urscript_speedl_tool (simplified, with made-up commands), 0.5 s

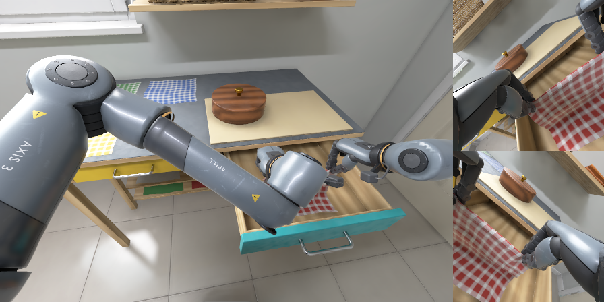R 309 414 350, -5 98 17, -22 -18 96, 0, tips 15 37 124, 24 49 124, 6 48 125, -14 43 56. L 122 415 324, -1 98 19, 8 19 -98, 0, tips 16 -37 124, 24 -51 125, 6 -50 124, -14 -43 56. Base. Head 0 45. Camera 1221, 0 71 71, 100 0 0

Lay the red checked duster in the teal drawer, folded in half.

right: speedl(in_tool([-0.005, 0.048, 0.070, 0.02, 0.01, 0.00]), a=5)
right: rq_move(255)
right: set_thumb([0.000, 0.000, 0.000])
right: set_index([0.000, 0.000, 0.000])
right: set_middle([0.000, 0.000, 0.000])
right: set_ring([0.000, 0.000, 0.000])
left: speedl(in_tool([-0.004, -0.047, 0.071, -0.02, 0.01, 0.00]), a=5)
left: rq_move(255)
left: set_thumb([0.000, 0.000, 0.000])
left: set_index([0.000, 0.000, 0.000])
left: set_middle([0.000, 0.000, 0.000])
left: set_ring([0.000, 0.000, 0.000])
set_base([0.000, 0.000, 0.000])
set_head([0.00, 0.00])
